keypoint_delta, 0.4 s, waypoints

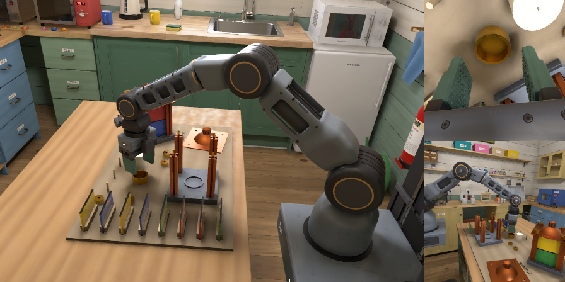R -179 578 818, 1 100 0, 60 0 80, 59. Base. Camera 649, 3 52 86, 100 -5 0

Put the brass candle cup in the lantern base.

R501540498496500501499501499 B500500500
